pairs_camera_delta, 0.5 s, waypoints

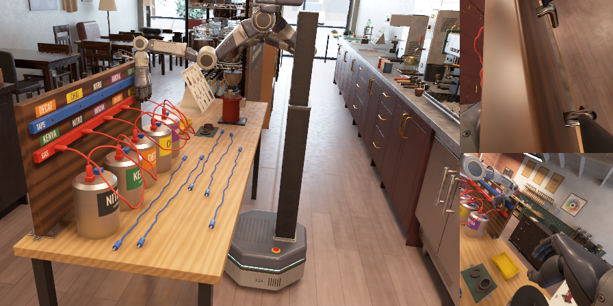R 3 -544 2248, -45 89 10, -82 -36 -45, 27, tips 15 26 124, 21 67 125, 4 68 126, -13 68 122, -27 70 110. L -421 -262 1813, -14 70 70, -17 -71 68, 27, tips 12 -27 124, 22 -66 125, 4 -70 126, -12 -67 121, -27 -66 110. Base. Camera 734, 4 -93 -37

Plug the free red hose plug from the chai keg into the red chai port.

R: position x=+0 y=+0 z=+0 grip=-1 thumb thumb_x=+0 thumb_y=+0 thumb_z=+0 index index_x=+0 index_y=+1 index_z=+1 middle middle_x=+0 middle_y=+0 middle_z=+0 ring ring_x=+0 ring_y=+0 ring_z=+0 little little_x=-1 little_y=+0 little_z=+0 | L: position x=+6 y=-7 z=-10 rotation rx=+0.0 ry=+4.7 rz=+4.3 grip=+3 thumb thumb_x=+5 thumb_y=+4 thumb_z=+0 index index_x=-1 index_y=+0 index_z=+0 middle middle_x=+0 middle_y=+2 middle_z=-1 ring ring_x=+0 ring_y=-1 ring_z=+0 little little_x=+0 little_y=-3 little_z=+0 | base forward=+0 left=+0 turn_left=+0.0
